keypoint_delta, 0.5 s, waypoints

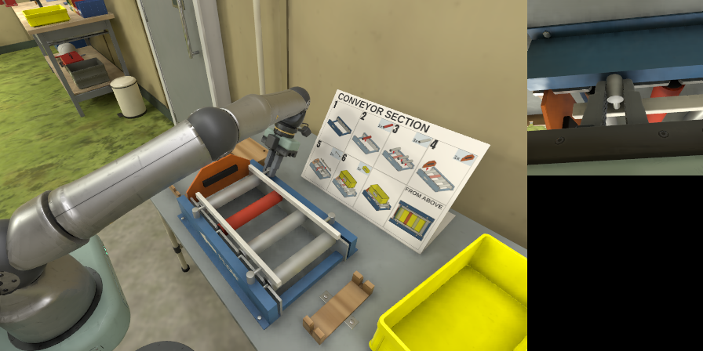R -19 570 688, -39 86 -32, 62 -1 -78, 17. Base. Camera 657, -4 65 76, 100 6 0

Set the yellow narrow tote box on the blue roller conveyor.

R500501500488500515512500485 B500500500
